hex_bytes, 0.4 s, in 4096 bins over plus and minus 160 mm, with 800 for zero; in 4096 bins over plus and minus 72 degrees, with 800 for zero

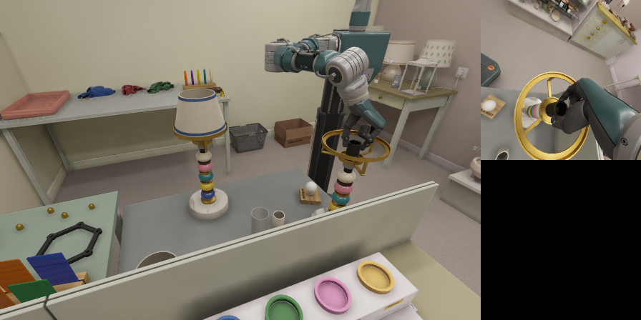R 323 313 595, -16 99 1, 98 16 -12, 20, tips 16 22 124, 15 70 125, 7 45 64, -10 42 57, -21 41 52. Base. Camera 659, -1 52 86, 100 1 0

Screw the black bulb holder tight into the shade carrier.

7EF7F2808815863A57F4C8098697DC80F79F7E28008007F480380C7F37F68187EE800800800
